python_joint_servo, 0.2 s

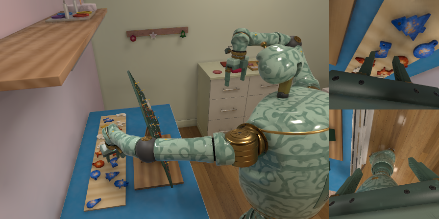R joints 142 39 -97 108 -94 120 -148, 399 -153 400, 1 2 -100, -4 -100 -2, 110. L joints 90 45 -96 48 113 -65 13, 669 443 64, 33 -5 -94, 13 99 0, 42. Torso joints 279. Base. Camera -237 787 862, 69 -53 -49, -63 -78 -4
right.servo_j([2.470, 0.681, -1.686, 1.890, -1.643, 2.096, -2.591])
right.gripper.move(0.110)
left.servo_j([1.568, 0.782, -1.678, 0.844, 1.973, -1.143, 0.229])
left.gripper.move(0.042)
torso.move(0.279)
base.move(0.000, 0.000, 0.000)

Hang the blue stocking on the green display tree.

left.servo_j([1.553, 0.777, -1.675, 0.837, 1.964, -1.120, 0.220])
